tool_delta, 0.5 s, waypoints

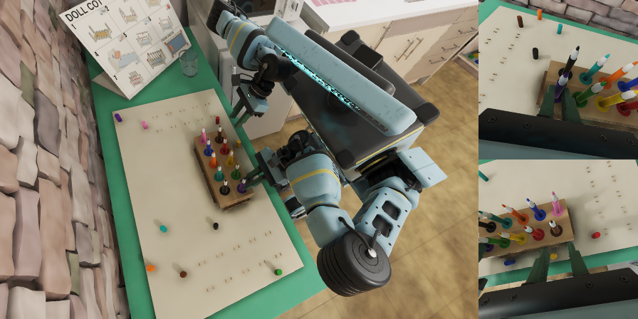R 45 577 475, -44 88 -18, -40 -1 92, 33. L 83 630 268, -71 64 -30, -39 -1 92, 13. Base. Camera 719, 8 87 49, 100 -10 0

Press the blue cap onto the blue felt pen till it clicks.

R500500500 L499500501500499500520 B500500500
